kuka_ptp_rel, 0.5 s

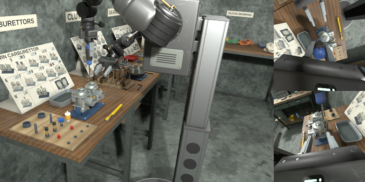R joints 62 59 -98 120 -12 8 -126, 417 -129 1008, 13 90 -42, 99 -15 0, 48. L joints 119 -9 -114 94 -56 28 64, 452 -62 1134, -3 -4 -100, -74 67 0, 33. Torso joints 852. Base. Camera -19 987 1428, 18 -90 -40, -97 -23 6

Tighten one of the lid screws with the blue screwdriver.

R: PTP_REL {A1 0.12, A2 -0.05, A3 0.04, A4 0.00, A5 -0.10, A6 -0.01, A7 0.16}
L: PTP_REL {A1 4.70, A2 -3.29, A3 -7.03, A4 -0.28, A5 7.92, A6 4.75, A7 -61.31}
L: GRIP(0.1)
SET_torso({t1 -0.9})
